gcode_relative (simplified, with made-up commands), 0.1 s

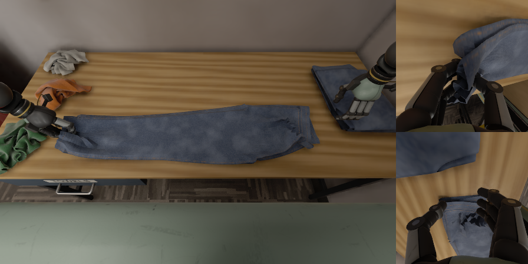R 524 -537 903, 0 1 -100, -100 1 0, 60, tips 0 -40 145, 23 38 147, 0 38 147, -23 37 147. L 455 494 836, 0 -34 -94, 0 -94 34, 2, tips 0 10 143, 23 8 142, 0 -10 149, -23 7 142. Base. Head 0 60. Camera 121 0 1431, 49 0 -87, 0 -100 0

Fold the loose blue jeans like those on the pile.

T2 G91 G1 X-0.1 Y-6.2 Z7.4 A0.5 B0.1 C0.0 S0.0
